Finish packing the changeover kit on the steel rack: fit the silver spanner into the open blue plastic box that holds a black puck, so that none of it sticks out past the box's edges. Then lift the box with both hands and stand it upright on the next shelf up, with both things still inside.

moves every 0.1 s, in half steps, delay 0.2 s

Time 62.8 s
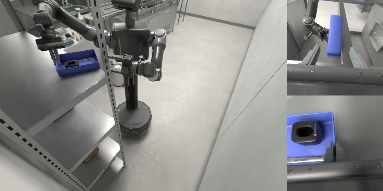C546 R389601401523577440407500464004e352563503 L460601411404500527500600500071e527648451

R434502456500512500500 L539498518
R449502460500510500500 L520500510
R465502469499506502522
R482502484
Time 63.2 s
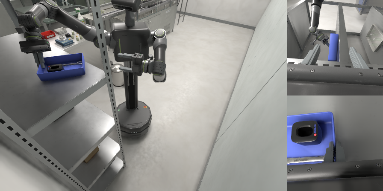C546 R374601391518577439404501472004e356560499 L470601415404500527500600500071e533651452

hold
hold
hold
hold
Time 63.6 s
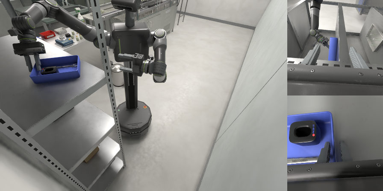C546 R372602388517577438404500473026e357559497 L469601414404500527500600501071e533651452

hold
L503498503
hold
hold
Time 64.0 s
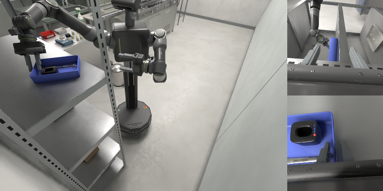C546 R372601389517577438404500473026e358559497 L470601415404500527500600500071e534651452

hold
R499482518
R496464534
R500446550499502496500
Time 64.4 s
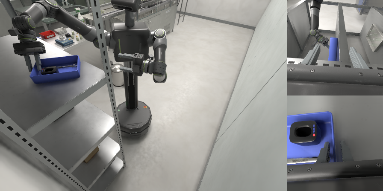C546 R372600389517577438404500473026e357560498 L469601414404500527500600500071e534651452

R510434559498504491500
R534438556499508483500
R559448546499510475534
R574450540498512470500
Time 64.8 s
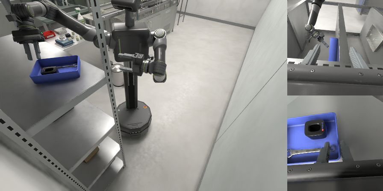C546 R374587400521575437403507477026e351565505 L469601415404500527500600500071e533651452

R574450540498512470500
R571450542498512470500
R569450543498512470500
R569450543499512468500
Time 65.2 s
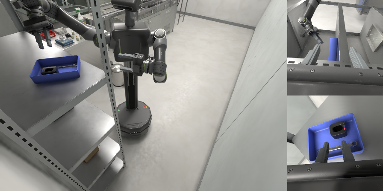C546 R390576408530568433405528486044e351563511 L470601414404500527500600501071e534651452

R569450541499512468500
R566452538498512472500
R561456534497510474500
R548464529498506479500
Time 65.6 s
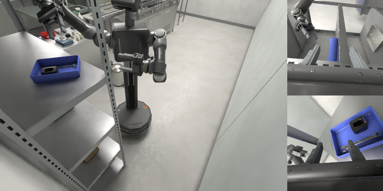C546 R404566416538559429413549495060e356558519 L469601415404500527500600500071e533651452

R530476519498504487500
R514490510498502493500
hold
hold
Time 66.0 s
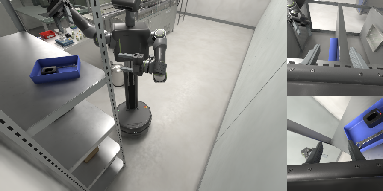C546 R412560420541554426419558497060e359555523 L470601415404500527500600500071e533651452

hold
hold
hold
hold
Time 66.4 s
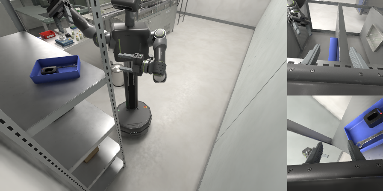C546 R411560420541554426419559497060e359555523 L469601414404500527500600500071e533651452

R503498503
hold
hold
hold
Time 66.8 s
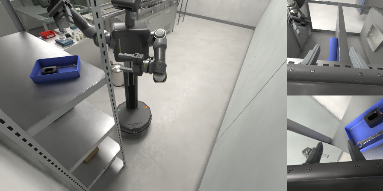C546 R412560420541554426419558497060e359555523 L469601414404500527500600500071e533651452

hold
hold
hold
hold
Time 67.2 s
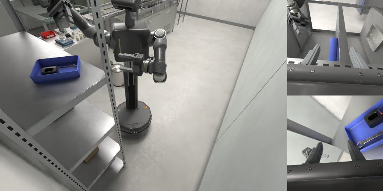C546 R412560420541554426419558497060e359555523 L469601414404500527500600500071e533651452

hold
hold
hold
hold
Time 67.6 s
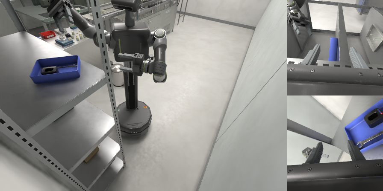C546 R412560420541554426419558497060e359555523 L469601414404500527500600500071e533651452

done
